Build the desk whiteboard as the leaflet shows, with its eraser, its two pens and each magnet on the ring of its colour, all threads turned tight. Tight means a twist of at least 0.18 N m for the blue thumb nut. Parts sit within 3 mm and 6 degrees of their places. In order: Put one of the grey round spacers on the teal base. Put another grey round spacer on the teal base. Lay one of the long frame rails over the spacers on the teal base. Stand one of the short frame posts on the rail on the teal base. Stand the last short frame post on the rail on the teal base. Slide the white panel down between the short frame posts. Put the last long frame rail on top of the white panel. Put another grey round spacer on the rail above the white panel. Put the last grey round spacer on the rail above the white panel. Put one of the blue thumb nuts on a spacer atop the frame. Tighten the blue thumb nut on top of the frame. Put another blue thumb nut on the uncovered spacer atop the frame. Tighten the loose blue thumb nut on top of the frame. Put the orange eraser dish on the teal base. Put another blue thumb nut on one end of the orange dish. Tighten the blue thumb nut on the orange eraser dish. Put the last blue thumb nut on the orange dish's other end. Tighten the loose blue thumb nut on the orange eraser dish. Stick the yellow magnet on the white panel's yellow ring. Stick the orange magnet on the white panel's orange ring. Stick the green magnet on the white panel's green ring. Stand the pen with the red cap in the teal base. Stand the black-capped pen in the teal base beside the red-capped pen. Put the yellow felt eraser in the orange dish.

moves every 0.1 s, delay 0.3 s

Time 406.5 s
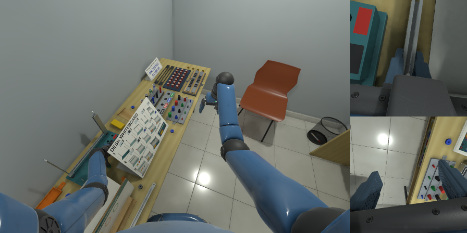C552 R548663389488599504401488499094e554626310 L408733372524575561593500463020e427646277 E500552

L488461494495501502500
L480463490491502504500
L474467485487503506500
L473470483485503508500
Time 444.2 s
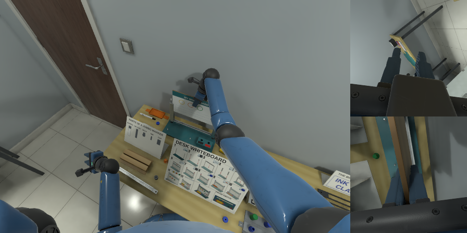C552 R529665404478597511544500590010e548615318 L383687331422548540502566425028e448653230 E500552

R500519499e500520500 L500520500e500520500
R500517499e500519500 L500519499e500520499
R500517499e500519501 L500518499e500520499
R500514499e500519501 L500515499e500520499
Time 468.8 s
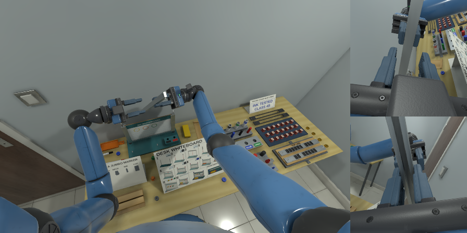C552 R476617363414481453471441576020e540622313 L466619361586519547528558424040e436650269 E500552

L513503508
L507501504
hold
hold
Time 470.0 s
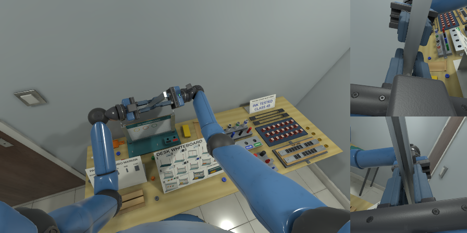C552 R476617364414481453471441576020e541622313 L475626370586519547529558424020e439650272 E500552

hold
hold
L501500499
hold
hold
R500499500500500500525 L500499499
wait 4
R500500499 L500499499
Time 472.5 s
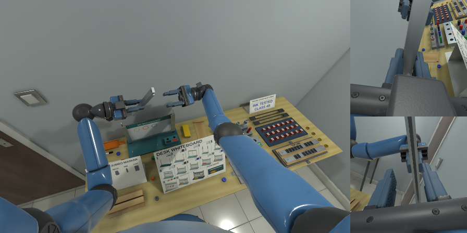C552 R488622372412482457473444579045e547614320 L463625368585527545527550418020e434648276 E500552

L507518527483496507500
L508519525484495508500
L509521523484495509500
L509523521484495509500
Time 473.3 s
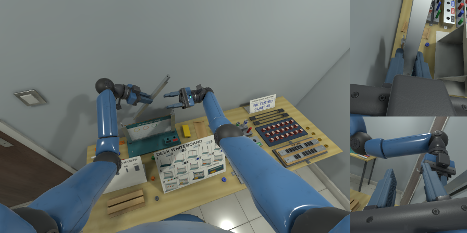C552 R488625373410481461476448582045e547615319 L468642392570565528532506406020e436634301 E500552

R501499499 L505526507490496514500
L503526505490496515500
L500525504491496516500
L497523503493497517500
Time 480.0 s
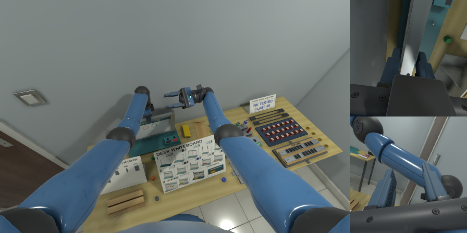C552 R489625373410481461475448582045e547615319 L457691396500600500530500405028e451617317 E500552

hold
L500486500
L500472499
L500469498
L500474496500500500516
L500483489500501501500
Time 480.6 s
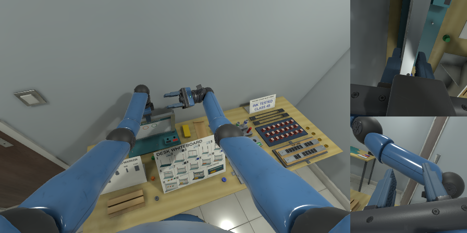C552 R489625373410481461475448582045e547615319 L457689396500600500530500405028e451618317 E500552

L499495480500502500500
L498507469501502500500
L498515460501502499500
L498519453
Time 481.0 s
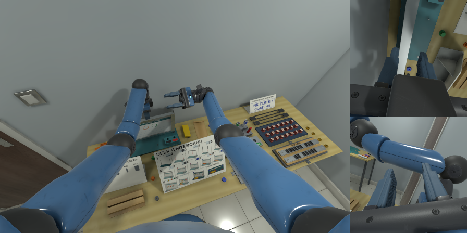C552 R489625373410481461475448582045e547615319 L457678392500600501529501404040e450622314 E500552

L498521450499500499500
L498521448499499498500
L498520448500499498500
L498518448500498498500
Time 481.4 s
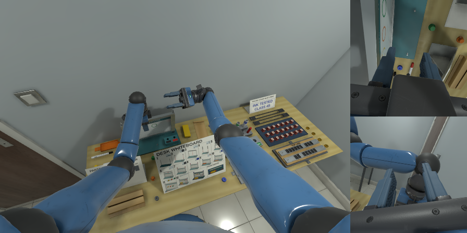C552 R489625373410481461475448582045e547615319 L456684375501600502527502404044e449637297 E500552

L499516448500497498500
L500514447500497498500
L500512446500496498500
L501510446500495498500
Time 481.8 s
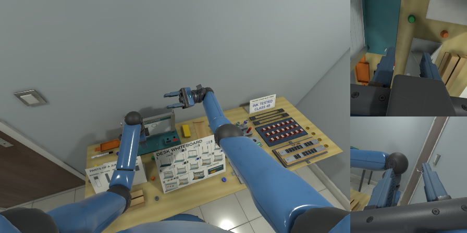C552 R489625373410481461475448582045e547615319 L455692354504600502529501404044e447649275 E500552

L502509447501494498500
L503507449503493498500
L504506453504492498500
L507507462505491497500
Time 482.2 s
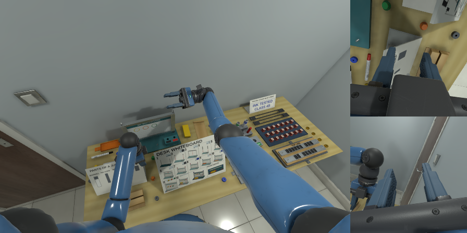C552 R489625373410481461475448582045e547615319 L455698328507600504536501407044e445654251 E500552

L510511471506491497500
L513519479506493498500
L517528484505495498500
L519536485501497497500
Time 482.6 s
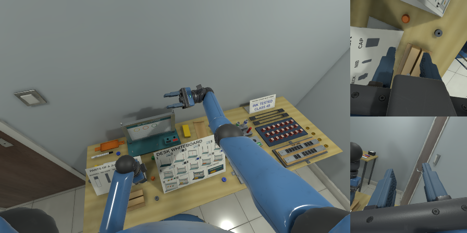C552 R489625373410481461475448582045e547615319 L457701309510599512548506412044e443652226 E500552

L518540483498498497500
L514536481496500498500
L511530480495501498500
L508524482496500498500
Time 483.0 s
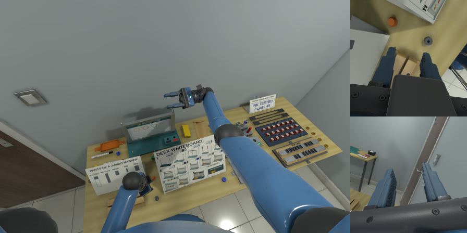C552 R489625373410481461475448582045e547615319 L465715301512598517554508416044e437649215 E500552

L504517486497500499500
L502509492
L501502497499500500500
hold
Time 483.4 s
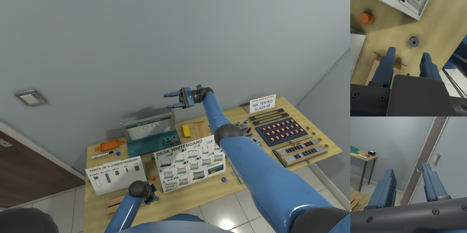C552 R489625373410481461475448582045e547615319 L469727293514598511554502416044e434649215 E500552

L500499501
L500501501500500499500
L504509501502500496500
L507518503505500493500
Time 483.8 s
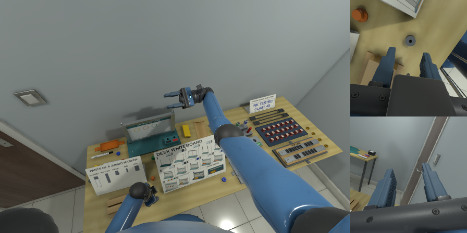C552 R489625373410481461475448582045e547615319 L469728292514599510554501416044e433648215 E500552

L508522503505501491500
L508523503505501491500
L506522502504500494500
L503522501
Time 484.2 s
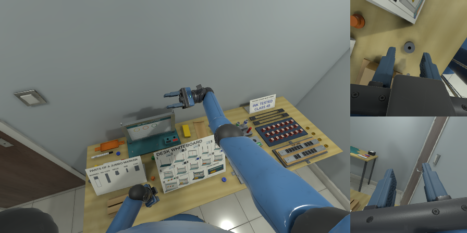C552 R489625373410481461475448582045e547615319 L471734293522597514554500416044e434648214 E500552

L501518500501500499500
L500514500
L500507500
hold
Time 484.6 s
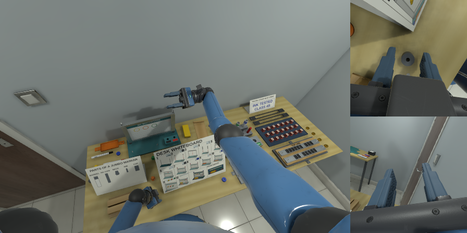C552 R489625373410481461475448582045e547615319 L474744294529594518553500415044e436649216 E500552

L500500499
hold
L500500500500500500470
hold
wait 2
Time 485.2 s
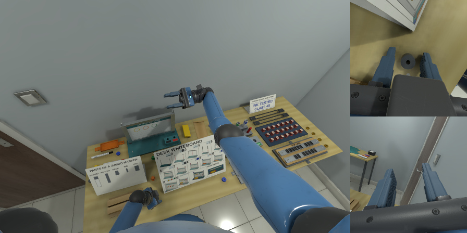C552 R489625373410481461475448582045e547615319 L474747294529594518553500415044e437650218 E500552

hold
hold
hold
hold
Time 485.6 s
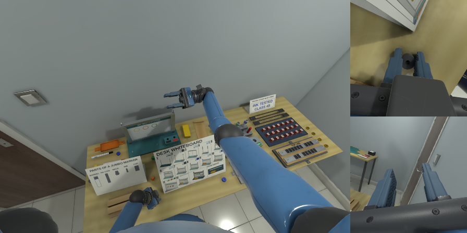C552 R489625373410481461475448582045e547615319 L474747294529594518553500415023e437650218 E500552

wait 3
L500500500
hold
hold
L500487500
L499473501
L495468502499498502500
L491468503499495504500
L486470508499492506500
L481474513499489508500
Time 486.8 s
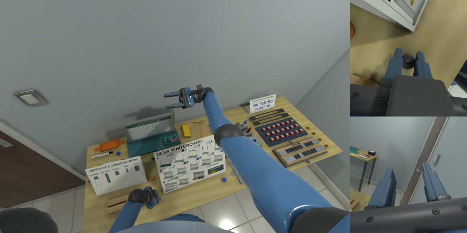C552 R489625373410481461475448582045e547615319 L473741294529594518553500415023e436649215 E500552

L479475519500486509500
L478474524501485510500
L478473527502484509500
L479472529503484508500
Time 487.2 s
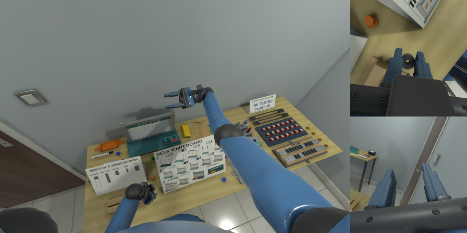C552 R489625373410481461475448582045e547615319 L467728298519596520563504422023e436648213 E500552

L480470532504484507500
L482468534505484506500
L483466535506485505500
L484465537506486504500
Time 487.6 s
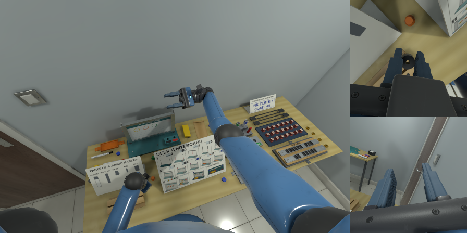C552 R489625373410481461475448582045e547615319 L458716309501597525578515440023e438650218 E500552

L486465538505487503500
L489464539505489501500
L492466539504492500500
L495468540503495499500
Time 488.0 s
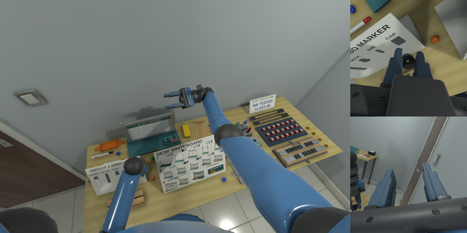C552 R489625373410481461476448582045e547615319 L450701325487594531588525461023e442653229 E500552

L498471543502499497500
L500475545501501495500
L499481548499502494500
L497486548497501492500
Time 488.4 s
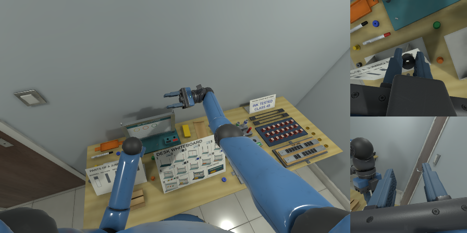C552 R489625373410481461476448582045e547615319 L446686342483592535593527474023e445654246 E500552

L492490546496499491500
L488492541495496491500
L486494533496494492500
L485495526496493493500
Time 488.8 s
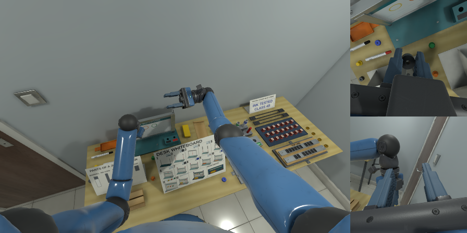C552 R489625373410481461476448582045e547615319 L446677363492594533594518472023e446651269 E500552

L486495518497493495500
L489495512498494496500
L495498505
L499499501500499500500
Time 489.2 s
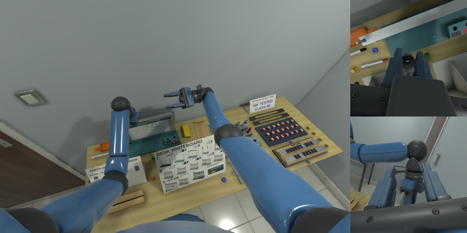C552 R489625373410481461476448582045e547615318 L440675379502597526598504479023e443643287 E500552

hold
hold
L485500502502496500500
L470500504505492500500
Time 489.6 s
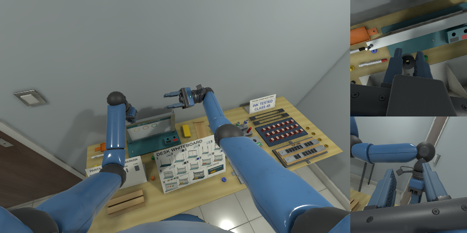C552 R489625373410481461475448582045e547615319 L437674382504597524599500485023e441641292 E500552

L464500505506490499500
L464500505506490500500
L472504504504492500500
L482508503503494500500
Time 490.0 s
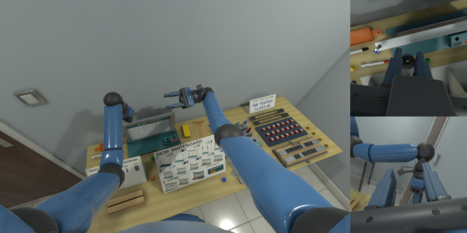C552 R489625373410481461476448582045e547615319 L431674383502596528600500491023e439641291 E500552

L491511502
L496512500
L499507499
hold
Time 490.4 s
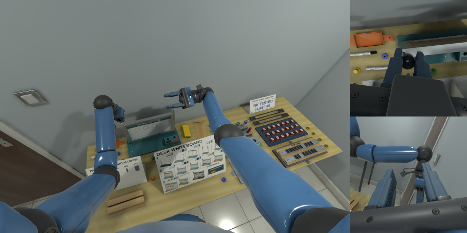C552 R489625373410481461475448582045e548615319 L419676385499594534600500503023e436642290 E500552

L500499500
hold
hold
L501501500501500501500
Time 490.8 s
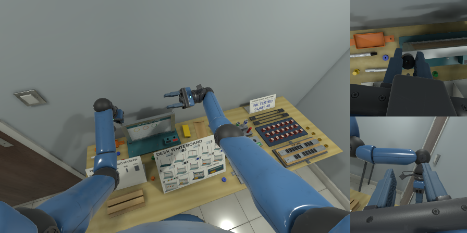C552 R489625373410481461476448582045e547615319 L417679385499594534600500504023e435642289 E500552

L501503499501500502500
L501504499501500503500
L501503499501500503500
L501504499
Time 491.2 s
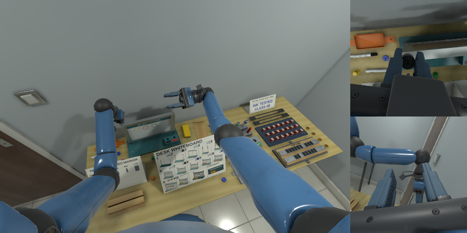C552 R489625373410481461475448582045e547615319 L418680385498594535600501504023e435642289 E500552

L501505499501500500500
L501506499
L501506499
L500506499499500499500
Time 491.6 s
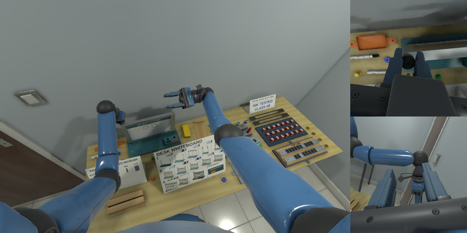C552 R489625373410481461475448582045e547615319 L418681385495593536600504504023e436643287 E500552

L500504499499500498500
L500502500499500498500
L499502500498500498500
L499501500499500498500
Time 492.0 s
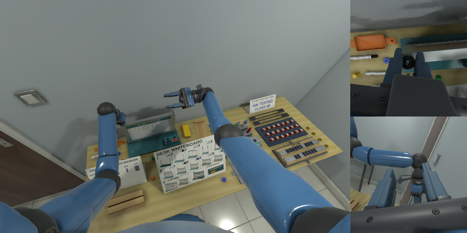C552 R489625373410481461475448582045e547615319 L418684385495593537600504504023e436643287 E500552

hold
hold
L500502500
L500504500
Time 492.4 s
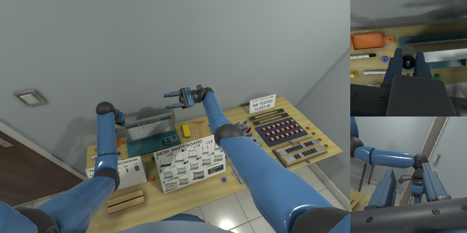C552 R489625373410481461475448582045e547615319 L417685385498594535600500504023e435643288 E500552

hold
L500501499
hold
hold
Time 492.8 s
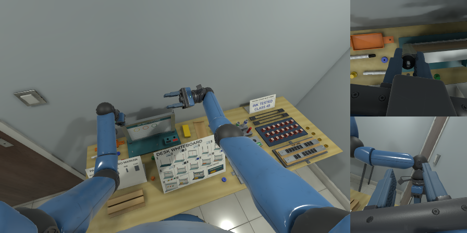C552 R489625373410481461475448582045e547615319 L417686386498594535600500504023e435643288 E500552

L500501500499500500510
L500501500499500500509
hold
hold
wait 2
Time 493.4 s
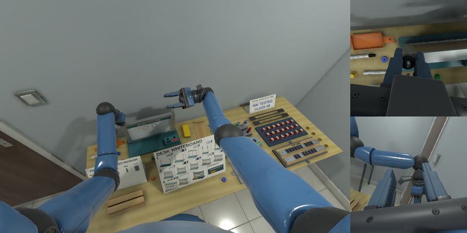C552 R489625373410481461475448582045e547615319 L417686386498594534600500504023e435643288 E500552

hold
hold
hold
L500487495
L500474491
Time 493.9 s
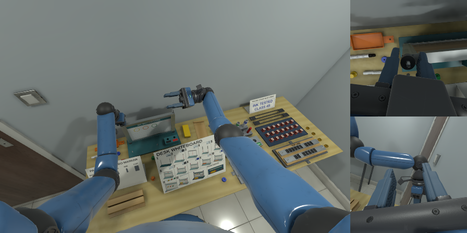C552 R489625373410481461475448582045e547615319 L417686385498594534600500504032e435643288 E500552

L500470489
L500472488500500499512
L495477487500500500500
L489484486499501501500
